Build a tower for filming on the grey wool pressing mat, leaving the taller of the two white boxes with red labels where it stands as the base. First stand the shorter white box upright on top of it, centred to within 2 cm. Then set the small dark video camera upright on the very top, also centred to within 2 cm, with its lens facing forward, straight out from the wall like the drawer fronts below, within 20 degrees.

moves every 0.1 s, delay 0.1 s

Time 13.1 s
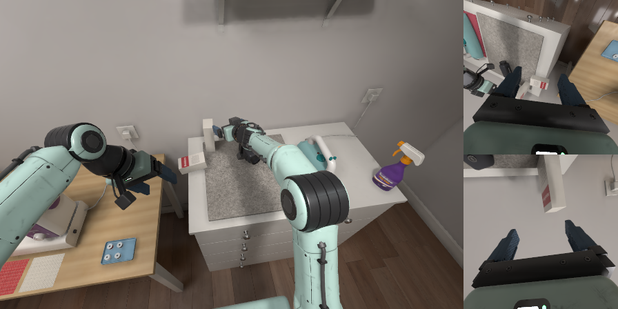C549 R497633407462545581410500457094e537578292 L455615324531592523408535483074e429566236

R555541496500492500500 L486554537514488476500
R553542497 L484554537513486475500
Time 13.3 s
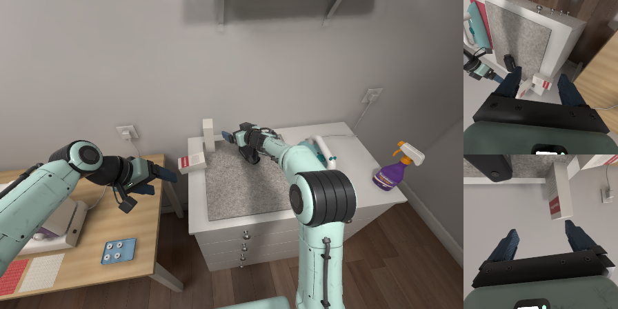C549 R508642406455545577413500450094e541579294 L453626331544583533416552482074e428567237

R548546500499500499500 L482554538513484475500
R537551502499503500500 L481553538513482475500
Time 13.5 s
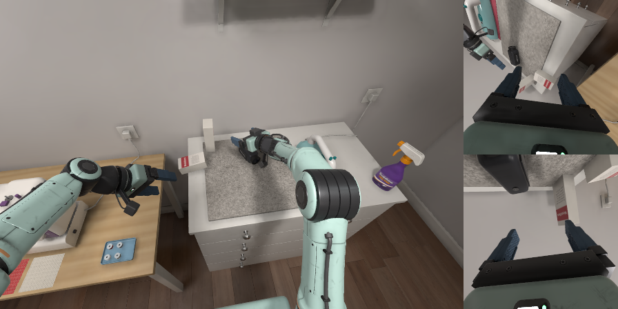C549 R517649405453545576415500448094e545581297 L451635337553573542427565480074e428567241

R524550503499504500500 L480553538513480476500
R512541503500504500500 L480551538513479477500
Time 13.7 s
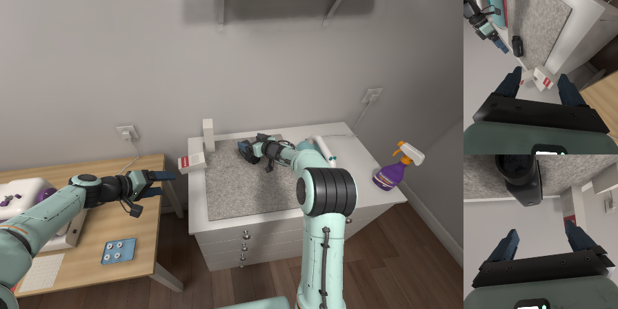C549 R523657406455545577414500449094e547584300 L448644344558562552439576478074e429568248

R505528503 L480550537513478477500
R502515502500502499500 L481547537513478478500
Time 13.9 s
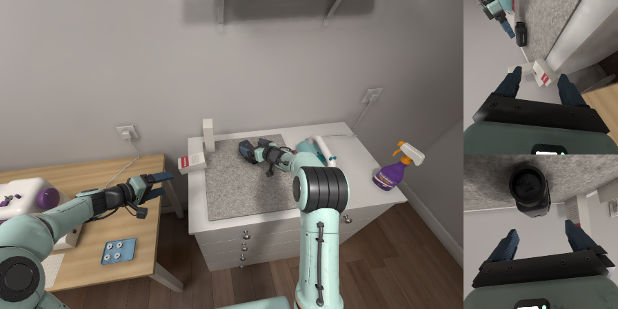C549 R525663406456545578413500451094e546588303 L445650348559553561449583476074e429571258

R501507501 L484546537513477478500
L488543539513476479500
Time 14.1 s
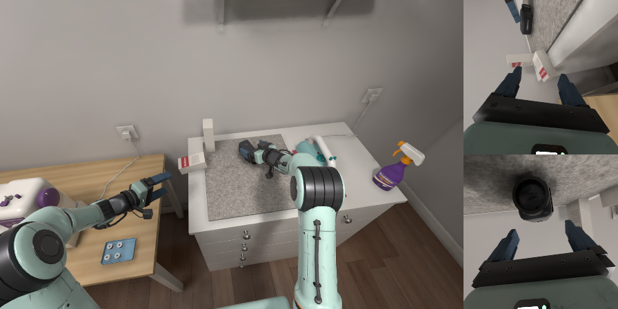C549 R525666406457545578412500452094e546590304 L442659354557541571463590477074e427577268

L492542539514475480500e496554557
L496540540514475481500
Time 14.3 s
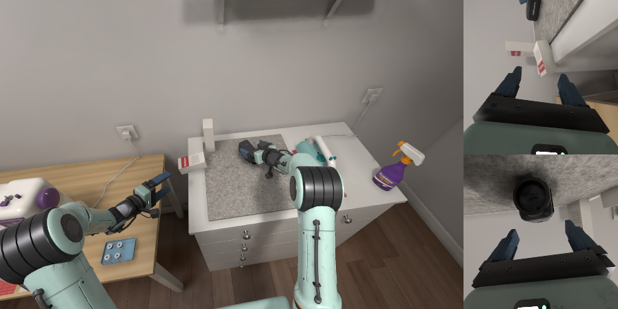C549 R526667406458546578412500452094e546590305 L440668362549527583481596480074e425585278

L500537540514475482500
L504533538514476483500
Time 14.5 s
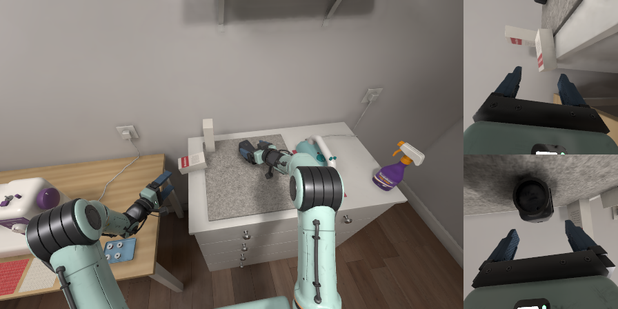C549 R525667406458546578412500452094e546590305 L439675369539516591494599486074e425594287

L506528533513479485500
L506521525510484488500
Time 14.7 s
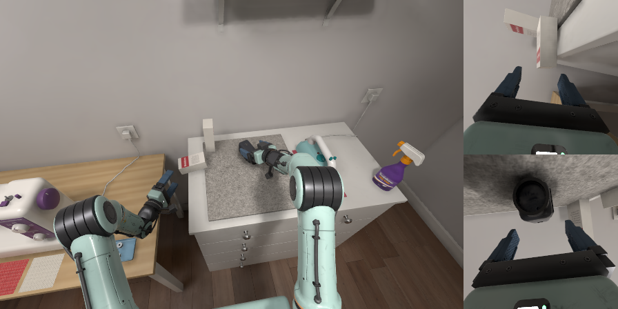C549 R525667406458546578412500452094e545590305 L440680375528506596505600493074e426603294

L505513517507489491500
L504506510504494495500
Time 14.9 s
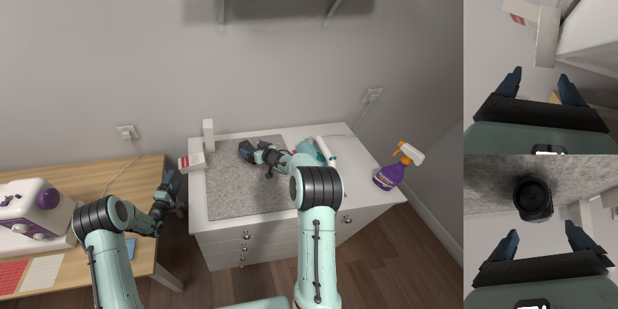C549 R525667406458546578412500452094e545590305 L440684379519499598512599499074e427612299

hold
hold
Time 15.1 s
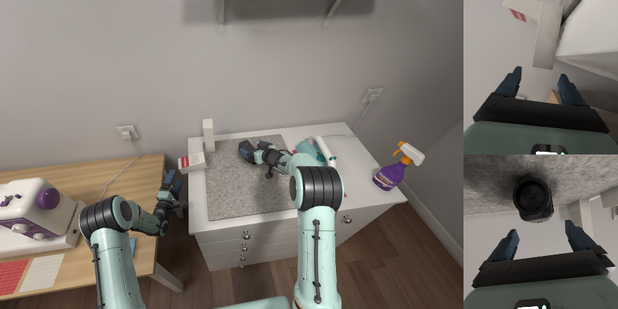C549 R525667406458546578412500452094e545590305 L441685380516497599515599501074e428615301

hold
hold
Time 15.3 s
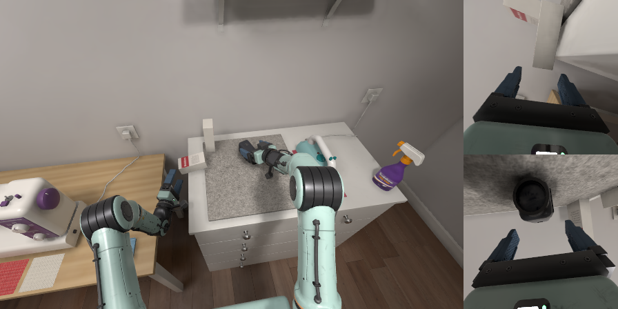C549 R525667406458546578412500452094e545590305 L441685381515496599515599502074e428616301

L501500505
L501500510
L502500517
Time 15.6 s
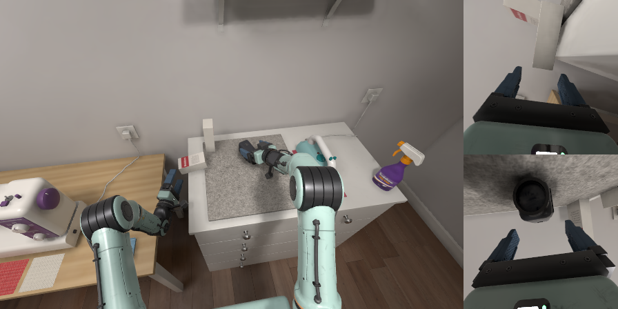C549 R525667406458546578412500452094e545590305 L441685381515496599515599502074e428616301

L503499521
L504499524
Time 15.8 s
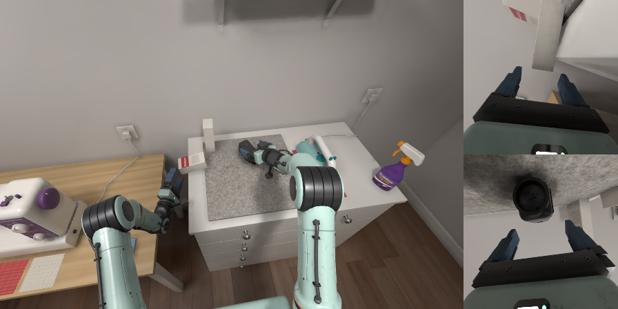C549 R525667406458546578412500452094e545590305 L441685383516496599515599502074e429616301

L504498525500499500497
L504499526
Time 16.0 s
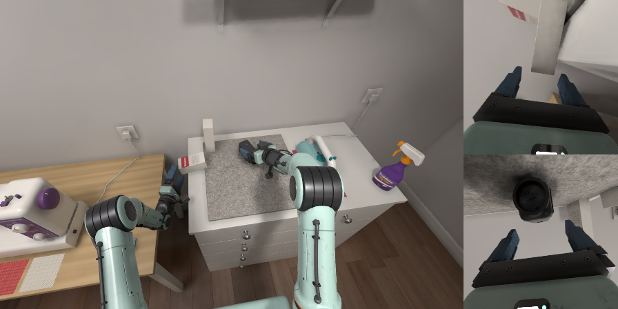C549 R525667406458546578412500452094e545590305 L442685386516496599515599502074e430617302

L504499525500499500497
L503499521500500500500
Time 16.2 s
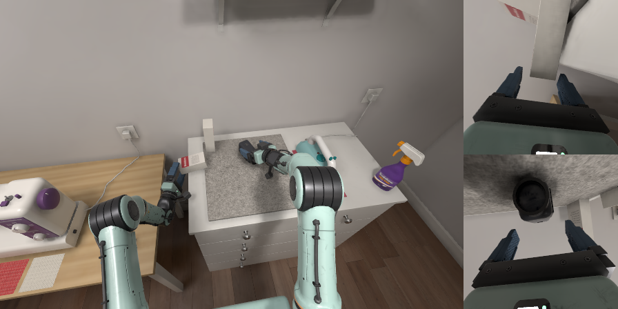C549 R525667406458546578412500452094e545590305 L443684392515496599515599502071e431619303

L503500516500500500497
L502500510
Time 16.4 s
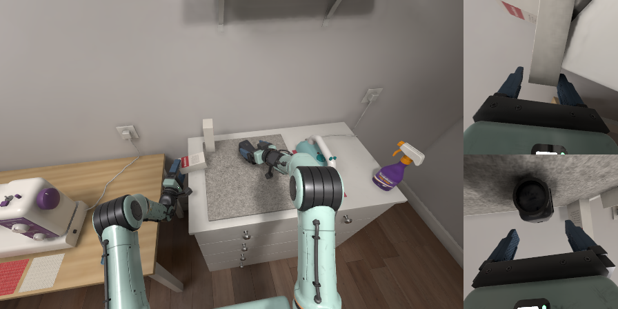C549 R525667406458546578412500452094e545590305 L443684396515496599515599502068e432620304

L501500505500500500497
hold
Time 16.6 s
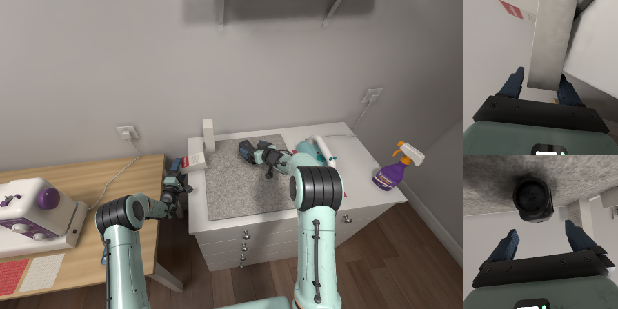C549 R525667406458546578412500452094e545590305 L444684398515496599515599502065e433621304

L500500500500500500497
hold
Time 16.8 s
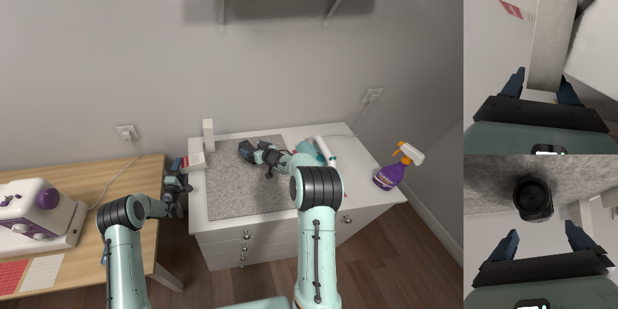C549 R525667406458546578412500452094e545590305 L444684398515496599515599502062e433621304

L500500500500500500497
hold
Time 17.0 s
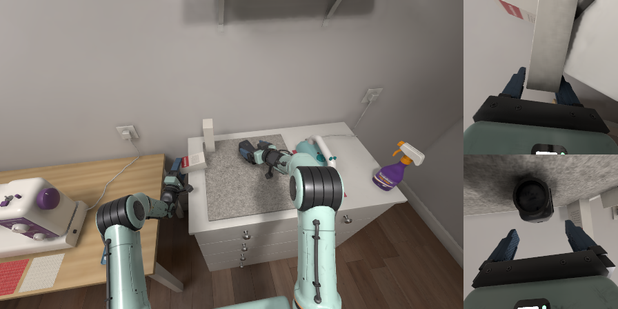C549 R525667406458546578412500452094e545590305 L444684398515496599515599502059e433621304

L500500500500500500497
hold
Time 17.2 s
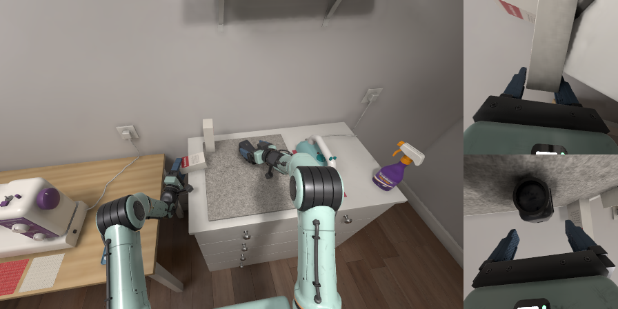C549 R525667406458546578412500452094e545590305 L444684398515496599515599502056e433621304

L500500500500500500497
hold
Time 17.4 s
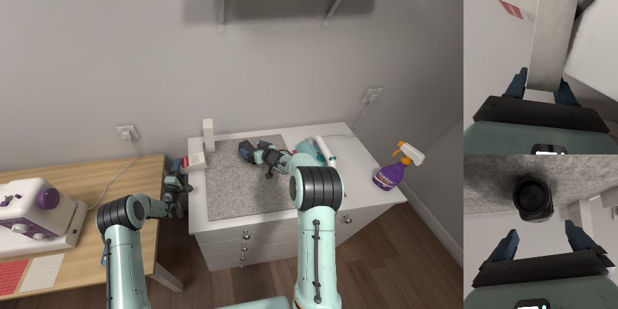C549 R525667406458546578412500452094e545590305 L444684398515496599515599502053e433621304

L500499500500500500497
hold
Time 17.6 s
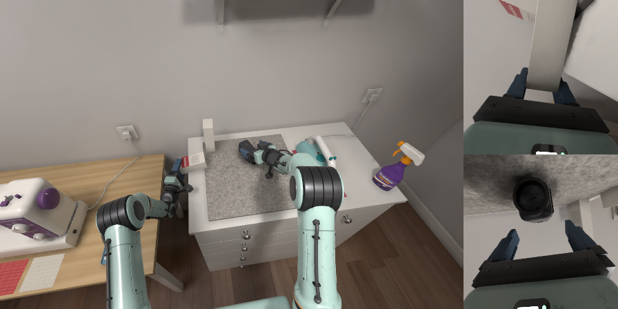C549 R525667406458546578412500452094e545590305 L444684398515496599515599502050e433621304

hold
hold
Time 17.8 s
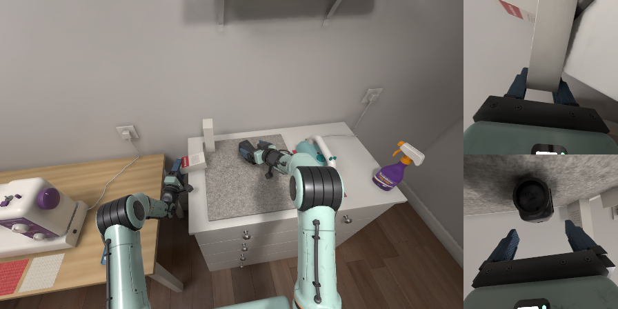C549 R525667406458546578412500452094e545590305 L444684398515496599515599502049e433621304

L500492500
L500483500
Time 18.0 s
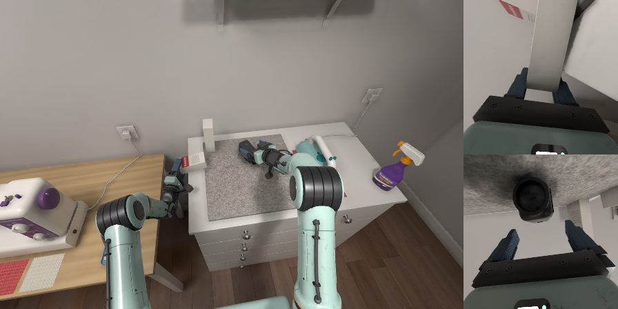C549 R525667406458546578412500452094e545590305 L444684398515496599515599502049e433621304

L501467500
L502455500
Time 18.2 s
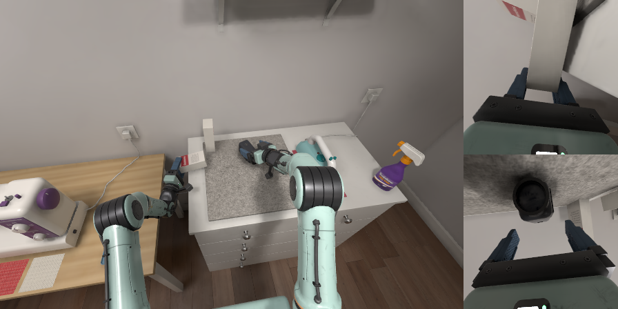C549 R525667406458546578412500452094e546590305 L444681398515496599515599502049e433619304

L506447500500504504500
L510446500499507509500
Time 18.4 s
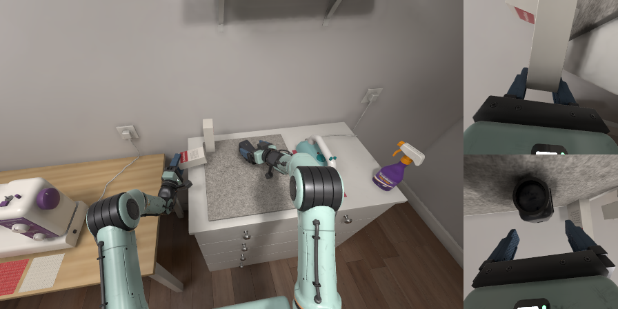C549 R525667406458546578412500452094e545590305 L444673398515496599515599502049e433614302

L514452500499511513500
L516459500499513516500
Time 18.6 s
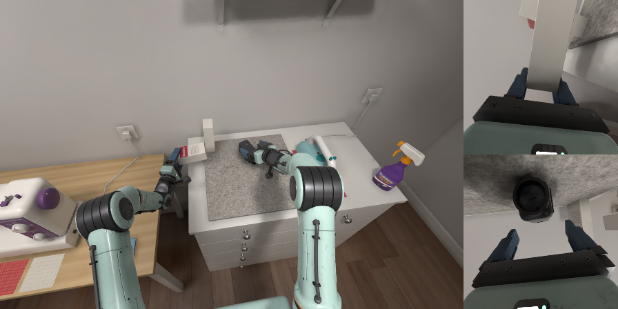C549 R525667406458546578412500452094e545590305 L446664398520497598509600501049e433606299

L518467499500515518500
L518471499501515519500
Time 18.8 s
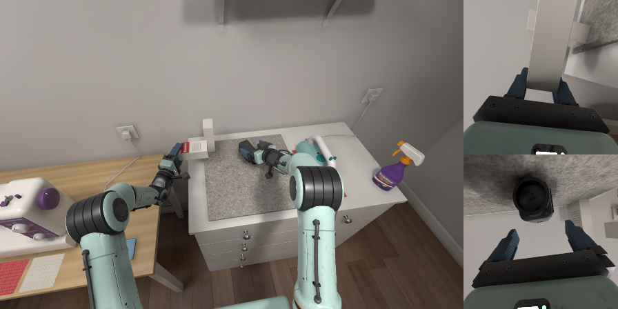C549 R525667406458546578412500452094e545590305 L449658398527500596500600500049e433600295

L518474499501515520500
L518477499502514520500
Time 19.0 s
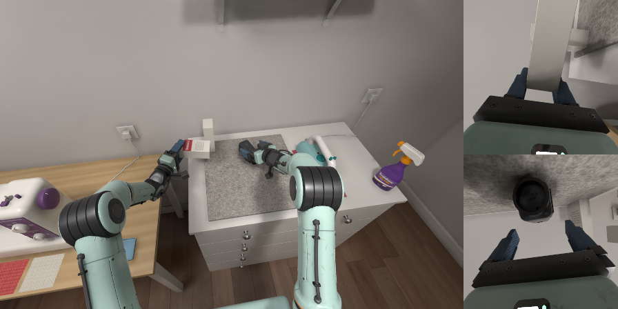C549 R525667406458546578412500452094e545590305 L452653398536503593489599501049e434597293

L518477500503514520500
L518478500503513520500
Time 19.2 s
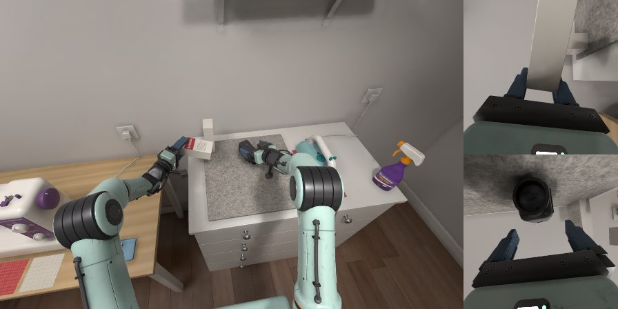C549 R525667406458546578412500452094e545590305 L455649398543506590477597504049e434594291

L517478500504511521500
L517478499505510521500
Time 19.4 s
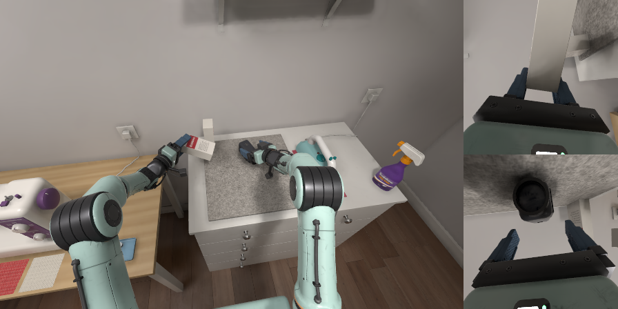C549 R525667406458546578412500452094e546590305 L458646398549510587467594508049e435592290

L516479499506508522500
L516478500506507522500
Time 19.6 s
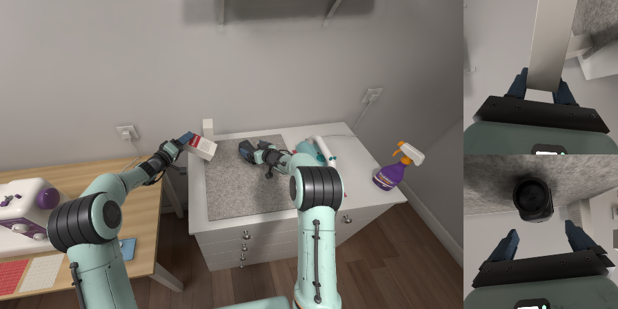C549 R525667406458546578412500452094e545590305 L461642397552514584456589513049e436590288

L516477501506505523500
L516478501506503523500
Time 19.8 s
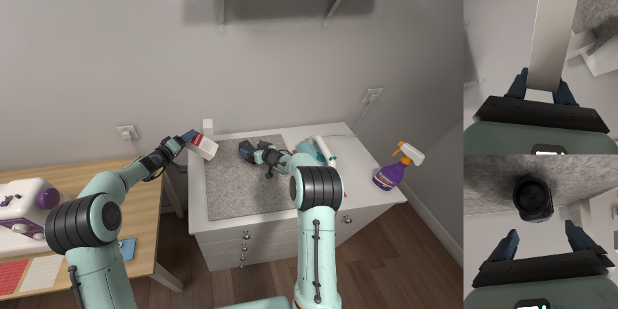C549 R525667406458546578412500452094e546590305 L463639397553516583448584517049e438587287

L515477501507501523500
L515477501506499523500
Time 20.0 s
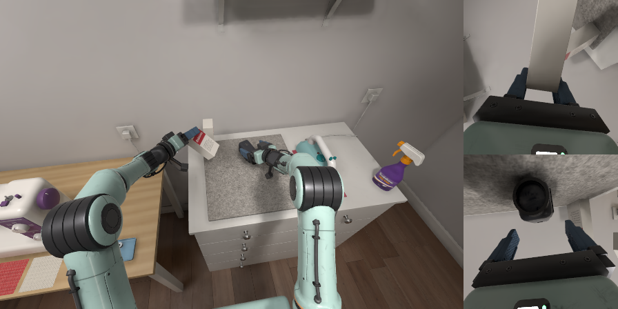C549 R525667406458546578412500452094e545590305 L466635398552522583435573522049e440585285

L513476501506496523500
L514477502505494523500
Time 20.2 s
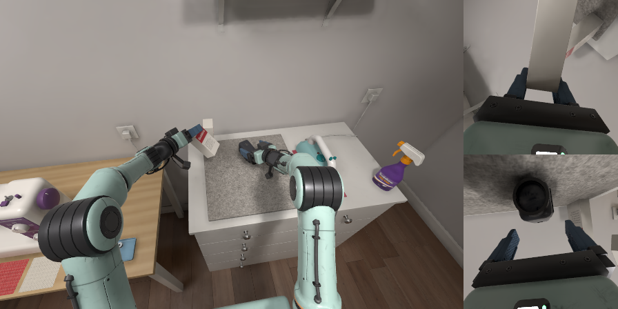C549 R525667406458546578412500452094e545590305 L469631398548525584426562524049e442582283

L513476502505492522500
L513477502504491522500
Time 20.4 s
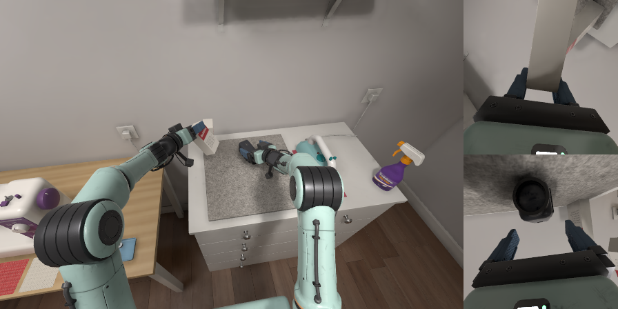C549 R525667406458546578412500452094e546590305 L471627398541528587417551523049e444579280

L512476503503489522500
L513476505502489521500
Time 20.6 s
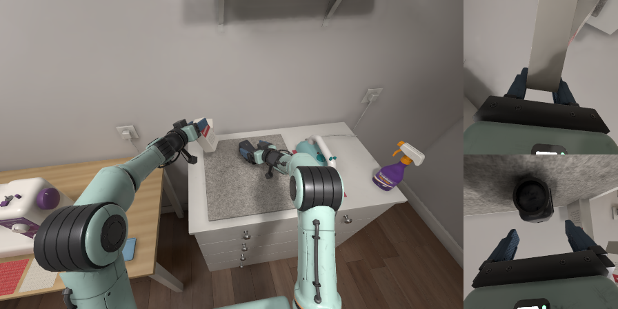C549 R525667406458546578412500452094e545590305 L473623399533531589410539520049e448577278

L512475510501488521500
L510475515501488520500
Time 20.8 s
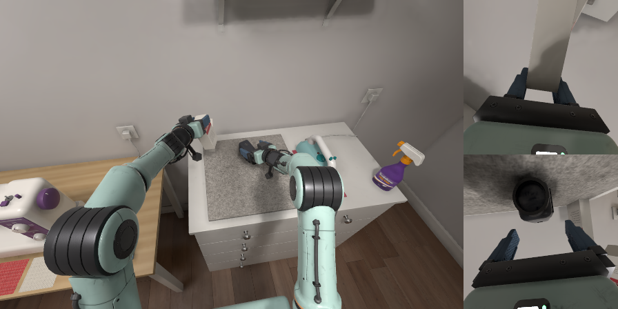C549 R525667406458546578412500452094e545590305 L475619400523533592405528514049e453575276

L507477522500488519500
L504481527500489517500
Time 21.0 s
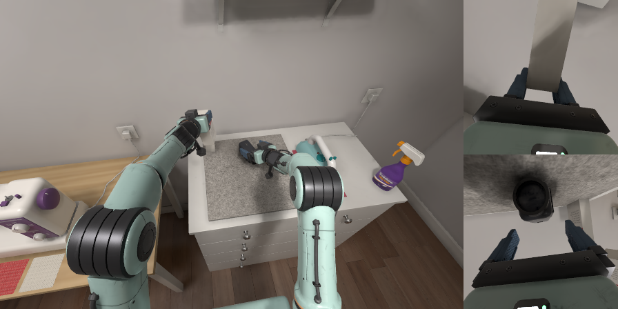C549 R525667406458546578412500452094e545590305 L476616401515535593402519509049e461574275

L500488527500491513500
L498493523500493509500
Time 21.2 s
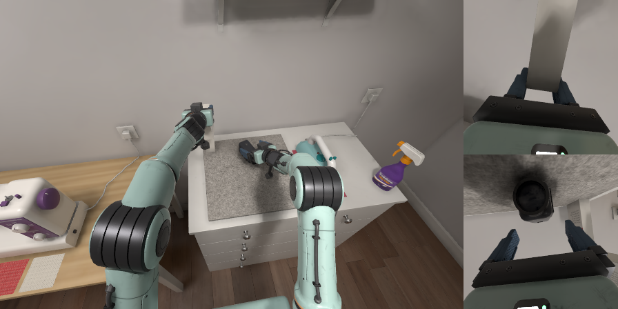C549 R525667406458546578412500452094e545590305 L477612407503536593400506501049e466576278

L498497514
L499498507500498502500
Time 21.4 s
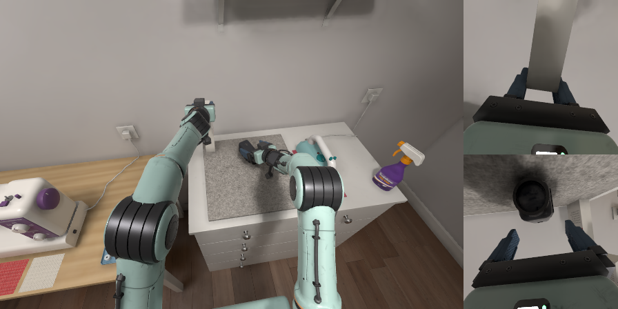C549 R525667406458546578412500452094e545590305 L477611410498536593400501497049e467579281

hold
hold
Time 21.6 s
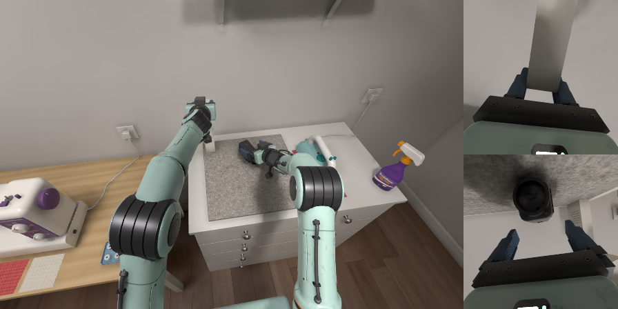C549 R525667406458546578412500452094e545590305 L477611411497536593400500496049e468581283

hold
L500500505
L500501510
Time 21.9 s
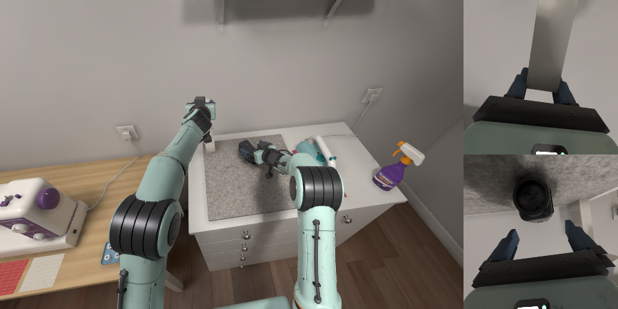C549 R525667406458546578412500452094e545590305 L477611411496536593400500496049e468581283

L499502519
L499503527
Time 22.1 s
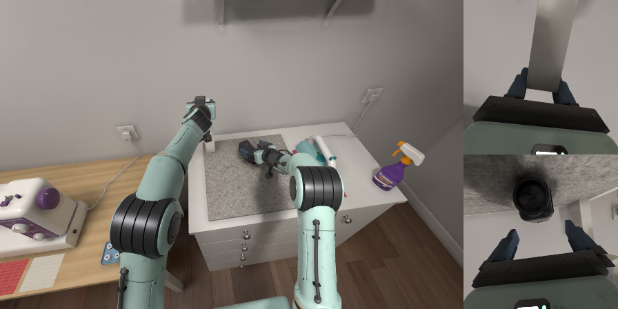C549 R525667406458546578412500452094e545590305 L477611413497536593400500496049e467582284

L498503533
L498504535
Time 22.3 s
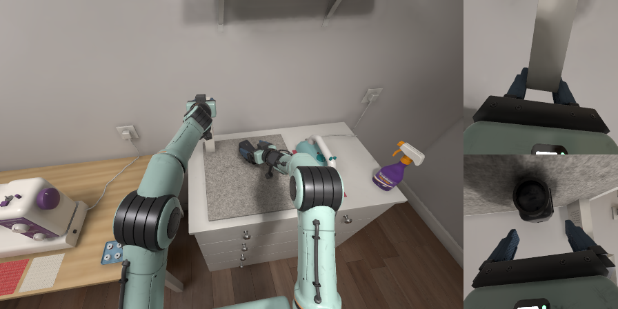C549 R525667406458546578412500452094e545590305 L477611417497536593400500496049e466586288

L497508529
L497513521
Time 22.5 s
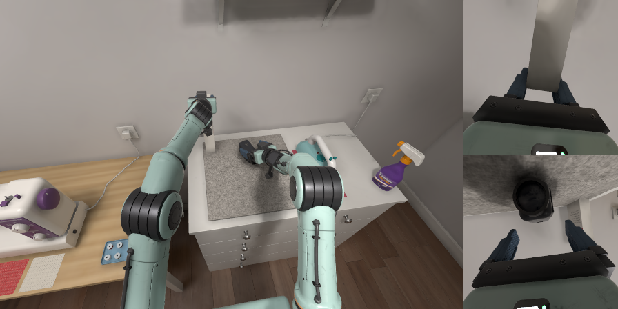C549 R525667406458546578412500452094e545590305 L477612423496536593400500496049e465592294

L498513511
L500511505
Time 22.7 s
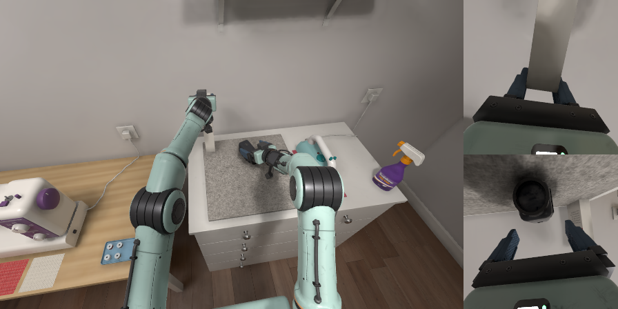C549 R525667406458546578412500452094e545590305 L476613426496536593400500496049e464599298

L500507502
hold
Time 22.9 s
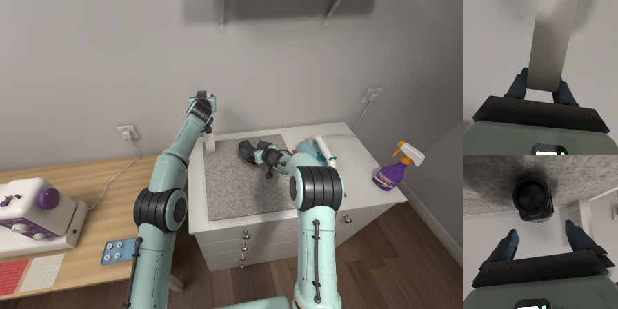C549 R525667406458546578412500452094e545590305 L476616428497536593400500496049e465601300

hold
hold
